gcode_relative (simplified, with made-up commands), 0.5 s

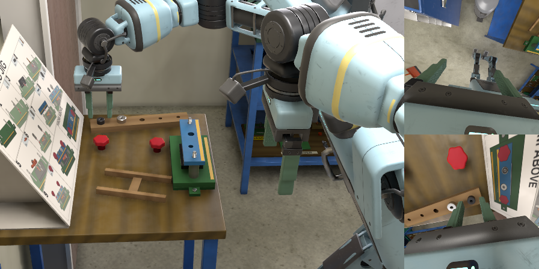R 589 -373 48, 0 0 -100, 100 0 0, 36. L 285 230 335, 0 0 -100, 0 -100 0, 110. Base. Camera 486 960 876, -10 -83 -56, -100 9 5

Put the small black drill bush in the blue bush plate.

T1 G91 G1 X-0.5 Y0.5 Z-13.7
